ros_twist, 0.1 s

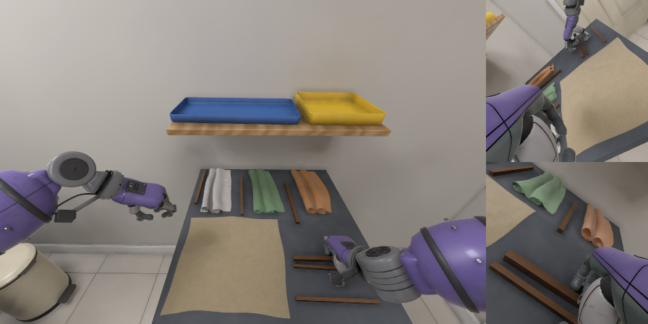R 442 -245 0, 0 0 -100, 100 -4 0, 28, tips 16 17 107, 16 77 108, 6 43 74, -10 40 66. L 504 227 127, 17 0 -98, -16 99 -3, 10, tips 18 -29 107, 18 -65 108, 6 -43 75, -10 -40 66. Base. Head 0 36. Camera 183 0 542, 81 0 -58, 0 -100 0

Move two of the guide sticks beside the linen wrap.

right_twist: {linear: {x: -0.002, y: 0.000, z: -0.014}, angular: {x: 0.00, y: 0.00, z: 0.00}}
right_gripper: {position: 0.028}
right_thumb: {thumb_x: 0.000, thumb_y: 0.000, thumb_z: 0.000}
right_index: {index_x: 0.000, index_y: 0.000, index_z: 0.000}
right_middle: {middle_x: 0.000, middle_y: 0.000, middle_z: 0.000}
right_ring: {ring_x: 0.000, ring_y: 0.000, ring_z: 0.000}
left_twist: {linear: {x: 0.000, y: 0.000, z: 0.000}, angular: {x: 0.00, y: 0.00, z: 0.00}}
left_gripper: {position: 0.010}
left_thumb: {thumb_x: 0.000, thumb_y: 0.000, thumb_z: 0.000}
left_index: {index_x: 0.000, index_y: 0.000, index_z: 0.000}
left_middle: {middle_x: 0.000, middle_y: 0.000, middle_z: 0.000}
left_ring: {ring_x: 0.000, ring_y: 0.000, ring_z: 0.000}
cmd_vel: {linear: {x: 0.000, y: 0.000}, angular: {z: 0.00}}
head: {pan: 0.00, tilt: 0.00}
